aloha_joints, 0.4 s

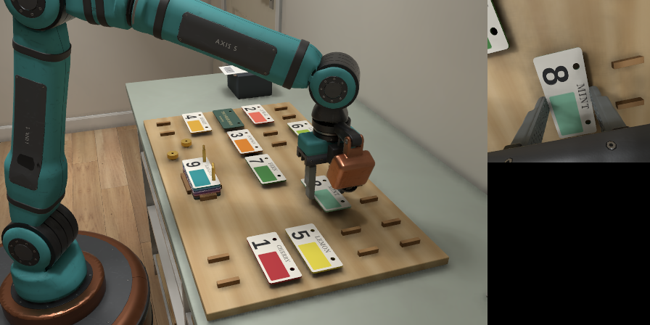R joints 7 9 99 0 71 60, 734 -81 43, 0 0 -100, 92 40 0, 54. Camera 665 -916 565, -9 87 -49, 99 11 0
[0.120, 0.160, 1.730, 0.003, 1.246, 1.039, 0.49]

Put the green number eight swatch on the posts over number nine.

[0.118, 0.033, 1.788, 0.003, 1.315, 1.042, 0.40]
